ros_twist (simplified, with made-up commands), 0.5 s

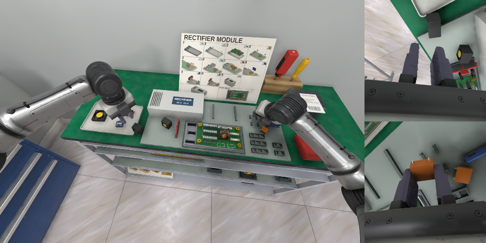R 560 -373 90, 50 -12 -86, -55 -81 -21, 28. L 555 179 151, 0 0 -100, 64 -76 0, 21. Camera 230 -6 584, 55 -5 -84, -9 -100 0

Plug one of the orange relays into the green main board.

right_twist: {linear: {x: -0.047, y: 0.084, z: 0.017}, angular: {x: -1.09, y: -0.21, z: 1.29}}
right_gripper: {position: 0.000}
left_twist: {linear: {x: 0.000, y: 0.000, z: 0.000}, angular: {x: 0.00, y: 0.00, z: 0.00}}
left_gripper: {position: 0.021}
